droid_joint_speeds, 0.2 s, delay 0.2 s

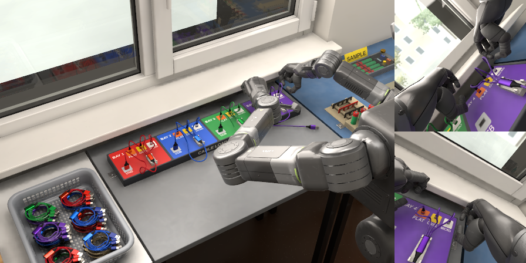R joints 44 18 -32 82 19 -63 38, 646 -141 51, 16 21 -97, 99 -9 14, 4, tips 17 34 105, 19 61 108, 7 44 65, -10 42 58, -22 41 52. L joints 61 20 -79 79 -14 -39 72, 658 -5 66, 60 -11 -79, -71 39 -59, 11, tips 18 -29 107, 18 -66 108, 6 -43 74, -10 -40 67, -22 -39 59. Torso joints 243. Base. Camera -462 888 1160, 64 -38 -67, -51 -86 0

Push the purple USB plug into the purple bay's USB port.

[-0.84, 0.28, 0.34, 1.22, -0.62, -0.27, 0.75, 0.95, 0.000, 0.000, 0.000, 0.000, 0.000, 0.000, 0.000, -0.001, 0.007, 0.000, 0.000, 0.000, 0.000, 0.000, 0.000, 0.13, 0.24, -0.11, 0.46, 0.72, -0.05, -0.24, 0.89, 0.000, 0.000, 0.000, 0.000, 0.000, 0.000, 0.000, 0.000, 0.000, 0.000, 0.000, 0.000, 0.000, 0.000, 0.000, 0.000, 0.000, 0.000, 0.00]
